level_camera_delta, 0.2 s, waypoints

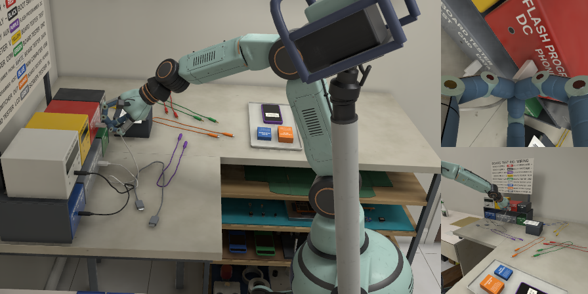R -283 679 1243, -75 67 2, -31 -37 88, 0, tips 0 -7 132, 6 4 131, -7 6 133. Base. Camera 1683, 3 51 86, 100 -6 0

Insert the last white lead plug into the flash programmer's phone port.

R491500500500500500517t500519483i478487477m524484474 B500500500
